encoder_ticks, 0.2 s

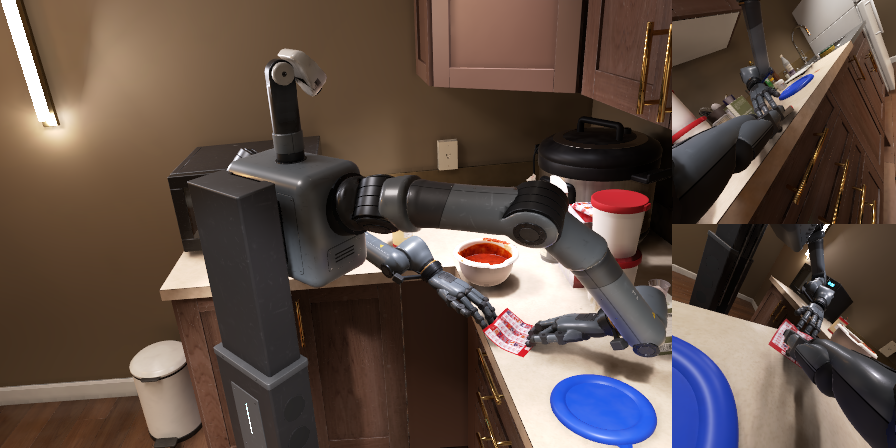R joints 53 93 -117 72 -7 75 30, 343 -490 903, -3 20 -98, -1 98 20, 3, tips 58 103 74, 30 119 117, 6 126 119, -19 120 116. L joints 49 21 -89 102 36 -23 17, 338 -237 897, -3 -34 -94, -5 94 -34, 2, tips 58 -103 74, 30 -119 117, 6 -124 121, -19 -120 116. Torso joints 749. Camera -639 -883 1675, 62 68 -38, 71 -70 -10
2651,3109,721,2865,1969,2900,2388,3,58,103,74,30,119,117,6,126,119,-19,120,116,2604,2288,1041,3209,2458,1784,2245,2,58,-103,74,30,-119,117,6,-124,121,-19,-120,116,749

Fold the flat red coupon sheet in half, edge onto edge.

2654,3110,720,2868,1960,2888,2395,0,58,103,74,31,119,118,6,117,123,-19,120,117,2605,2285,1041,3206,2459,1784,2245,2,58,-103,74,31,-119,118,6,-124,121,-19,-119,116,749
